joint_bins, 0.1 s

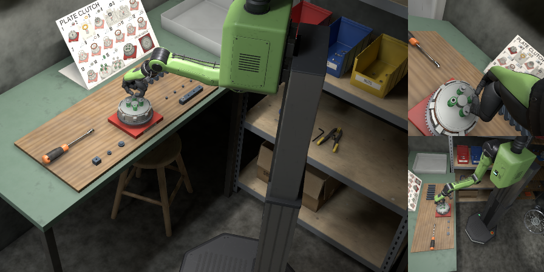R joints 0 12 100 -64 20, 489 -249 964, 0 0 -100, 96 -27 0, 0, tips 18 35 107, 18 56 109, 7 44 70, -10 41 62. Torso joints 931. Base. Camera -66 1304 2317, 13 -71 -69, -98 -21 4

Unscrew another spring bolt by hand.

128 128 128 128 128 0 127 129 127 129 128 128 128 128 128 128 128 128 128 128 128 128
